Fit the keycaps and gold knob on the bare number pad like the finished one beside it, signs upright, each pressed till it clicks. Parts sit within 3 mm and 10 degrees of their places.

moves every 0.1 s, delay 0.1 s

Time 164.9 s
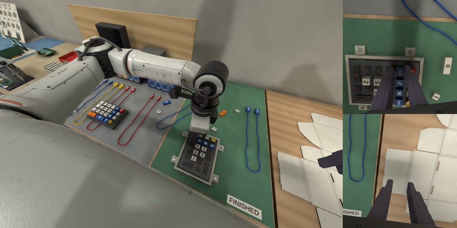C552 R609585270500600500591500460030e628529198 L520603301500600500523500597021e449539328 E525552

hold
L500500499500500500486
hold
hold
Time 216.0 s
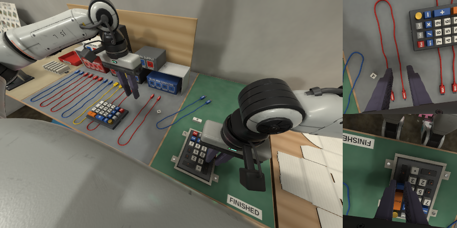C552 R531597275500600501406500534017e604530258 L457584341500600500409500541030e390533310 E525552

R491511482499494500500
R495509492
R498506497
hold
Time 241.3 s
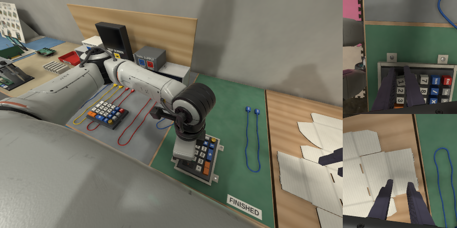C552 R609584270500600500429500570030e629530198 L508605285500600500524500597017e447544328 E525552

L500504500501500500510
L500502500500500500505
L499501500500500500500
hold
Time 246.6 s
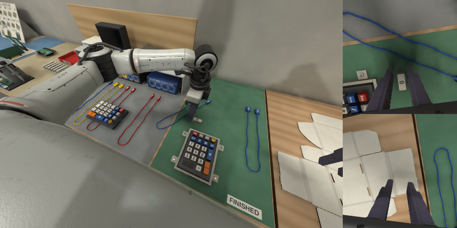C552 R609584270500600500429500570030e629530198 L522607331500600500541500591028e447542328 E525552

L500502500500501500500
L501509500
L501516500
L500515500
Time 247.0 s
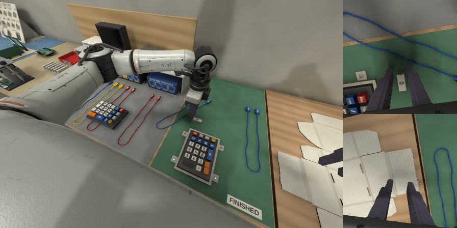C552 R609584270500600500429500570030e629530198 L522609331500600500542500591028e447543328 E525552

L500509500
hold
hold
hold
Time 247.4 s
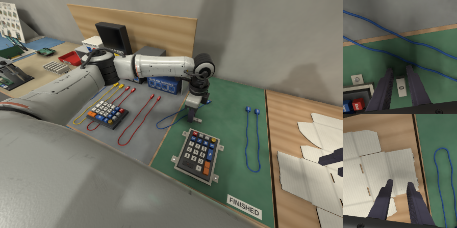C552 R609584270500600500429500570030e629530198 L522613331500600500542500591028e447545328 E525552

L500500500500500500472
hold
hold
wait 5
L500495499
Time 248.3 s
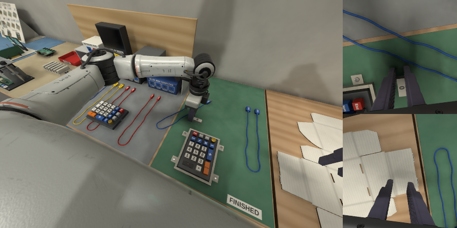C552 R609584270500600500429500570030e629530198 L522613331500600500542500591017e447545328 E525552

L499488498
L497480492
L494475482500499500500
L489476465500498500500
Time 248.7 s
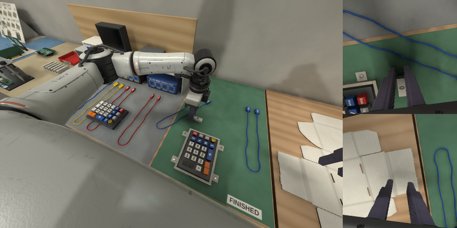C552 R609584270500600500429500570030e629530198 L522608330500600500542500591017e446543328 E525552

L485481451500496500500e492491501
L481487442499495501500e493493501
L480492438499494501500
L480497439499493501500
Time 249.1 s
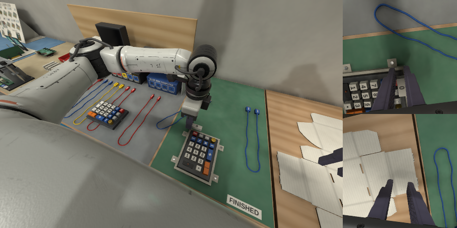C552 R609584270500600500429500570030e629530198 L516600311501600501537499593017e443539329 E525552

L481501442499493501500
L484505450499494500500
L488508461499496500500
L493509475499497501500
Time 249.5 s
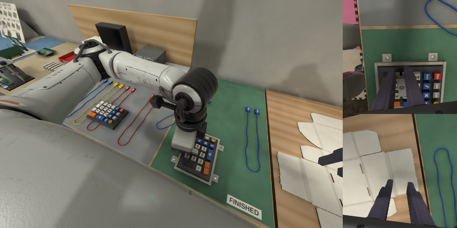C552 R609585270500600500429500570030e629530198 L508599286501600501528499596017e446540329 E525552

L496508487
L498505494499499500500
hold
hold
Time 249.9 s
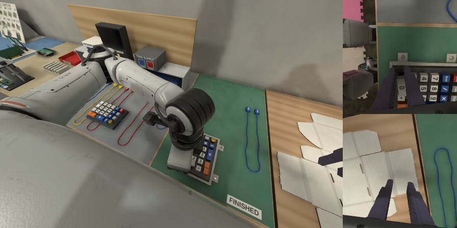C552 R609585270500600500429500570030e629530198 L505603279500600500525500597017e449543328 E525552

hold
L501503501500499500500
L500507501500498500500
L500509500500498500500
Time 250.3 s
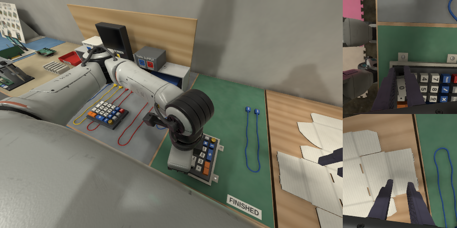C552 R609584270500600500429500570030e629530198 L506604279500600500524500597017e449543328 E525552

L500508499
L500506500
L500504500500500500510
L500502500500500500505
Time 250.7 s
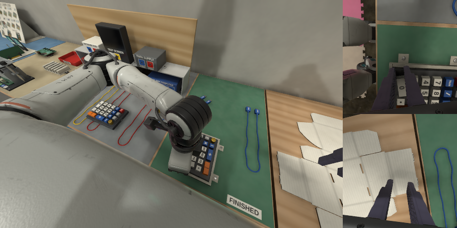C552 R609584270500600500429500570030e629530198 L506607279500600500522500597017e449545328 E525552

hold
hold
hold
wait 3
L500492500
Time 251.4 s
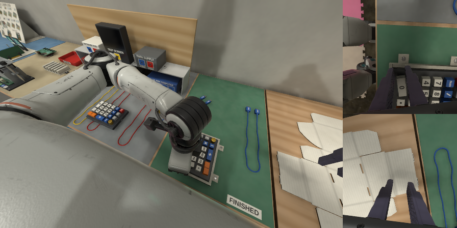C552 R609584270500600500429500570030e629530198 L506607279500600500522500597022e449545328 E525552

L502485500
L514490497
L525500494
L520503495
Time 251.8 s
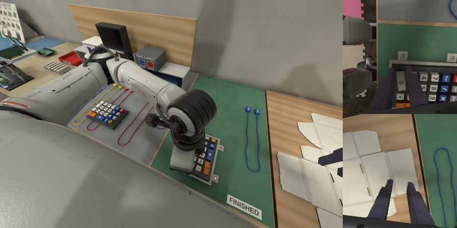C552 R609584270500600500429500570030e629530198 L508603278500600500522500597022e452543328 E525552

hold
L500500499
L500500500500500500486
hold
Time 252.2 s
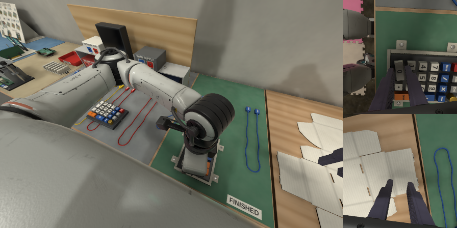C552 R609584270500600500429500570030e629530198 L513604277500600500522500597022e457544327 E525552

L500500500
hold
hold
hold
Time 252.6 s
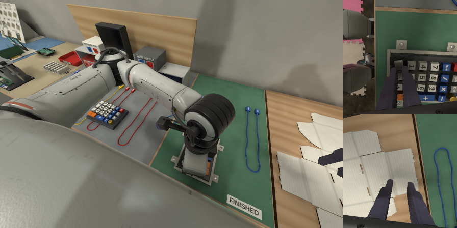C552 R609584270500600500429500570030e629530198 L513604277500600500522500597007e458544327 E525552

hold
L500503500
L500505500
L500504500500502500500
L500503500500504500500
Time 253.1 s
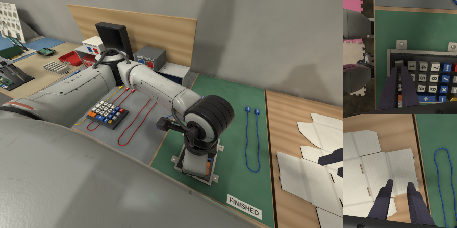C552 R609584270500600500429500570030e629530198 L513605277500600500523500597007e457544327 E525552

L500504500500504500500
hold
L500506500
L500509500
L500511500
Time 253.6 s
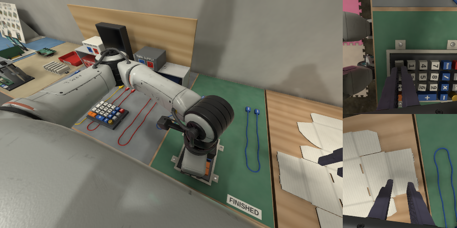C552 R609585270500600500429500570030e629530198 L513605277500600500527500596007e458544327 E525552

L500514500
hold
hold
L500504500
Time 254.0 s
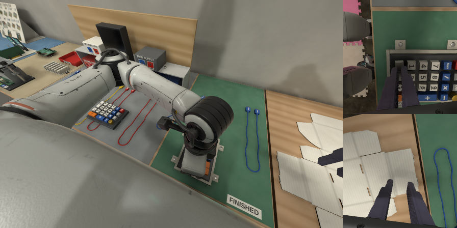C552 R609585270500600500429500570030e629530198 L513605277500600501527499596007e458544327 E525552

L499494500499500500540
L499488501500500500540
L497485503500500500540
L492482509500500500540
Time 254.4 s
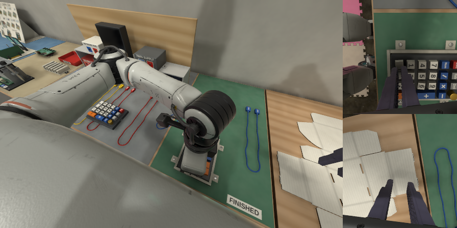C552 R609584270500600500429500570030e629530198 L513601277500600500527500596009e457543327 E525552

L485477518500500500540
L475475529
L467477538
L461480544
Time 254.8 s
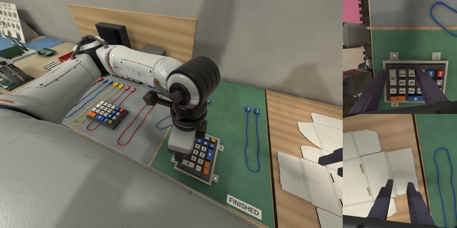C552 R609584270500600500429500570030e628530198 L506593285500600500527500596059e446538329 E525552

L458483547
L457486548
L457488549
L457490549
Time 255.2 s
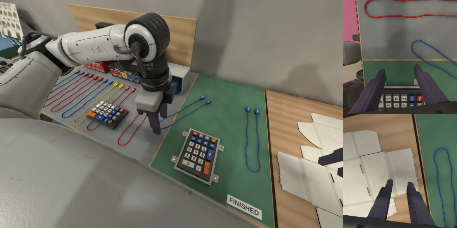C552 R609584270500600500429500570030e629530198 L486584307501600500527500596059e418535325 E525552

L457491549e455494478
L458492548
L461492545
L467494538
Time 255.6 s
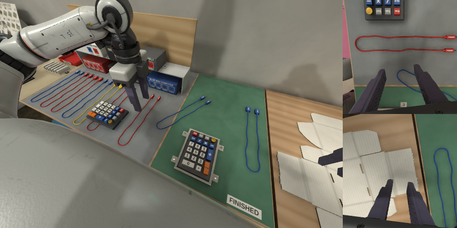C552 R609584270500600500429500570030e629530198 L470581326501600499527501596059e398534316 E525552

L474496530
L483497520
L490498512
L496499506
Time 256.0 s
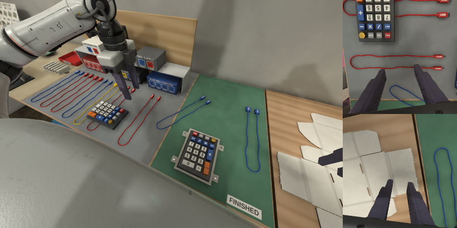C552 R609585270500600500429500570030e629530198 L458579339500600499527501596059e392533311 E525552

L499500502
hold
hold
R487500496500496500500
R475500491500492500500
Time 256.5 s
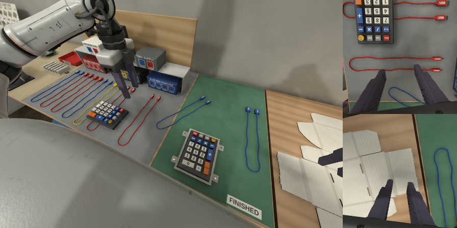C552 R609585270500600500429500570030e629530198 L457578340500600500527500596059e392533311 E525552

R470500488500491500500
R471500489500492500500
R482501493500495500500
hold
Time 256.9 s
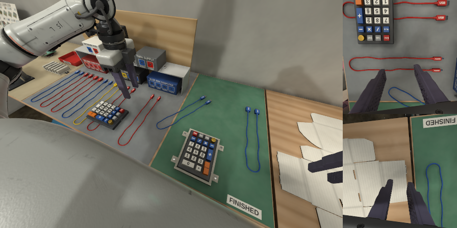C552 R597584265501600500421500561030e629530198 L457578340500600500527500596059e392533311 E525552

R500500500
hold
hold
R500500500
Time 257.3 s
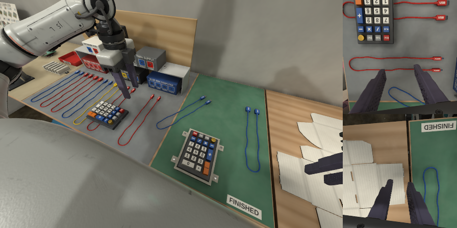C552 R596585265501600500420500560030e629530198 L457578340500600500527500596059e392533311 E525552

hold
hold
hold
hold
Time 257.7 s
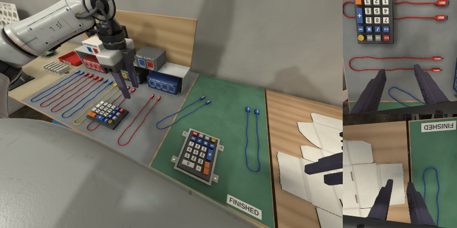C552 R596585265500600500420500560030e629530198 L457578340500600500527500596059e392533311 E525552

hold
hold
hold
hold
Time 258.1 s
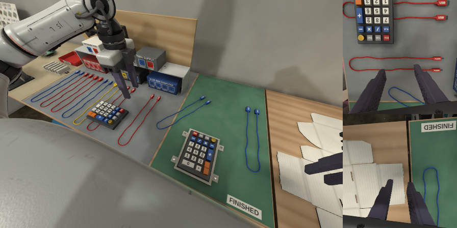C552 R596585265500600500420500560030e629530198 L457578340500600500527500596059e392533311 E525552

done
